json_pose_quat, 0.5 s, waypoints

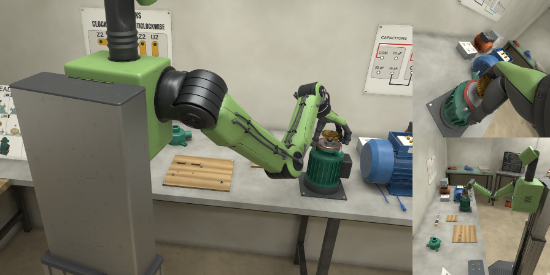R 597 -450 178, 0 -3 -100, 62 -79 2, 96, tips 16 -9 124, 21 103 125, 4 103 125, -12 104 122. Base. Camera -612 -433 767, 84 30 -46, 35 -94 2
{"arm": {"position": [0.597, -0.450, 0.178], "rotation": [0.014, 0.945, 0.327, -0.006], "gripper": 0.096, "thumb": [0.016, -0.009, 0.124], "index": [0.021, 0.103, 0.125], "middle": [0.004, 0.103, 0.125], "ring": [-0.012, 0.104, 0.122]}, "base": [0.000, 0.000, 0.000]}

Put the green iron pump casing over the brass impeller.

{"arm": {"position": [0.595, -0.452, 0.229], "rotation": [0.016, 0.947, 0.321, -0.006], "thumb": [0.016, -0.010, 0.124], "middle": [0.003, 0.102, 0.125]}}
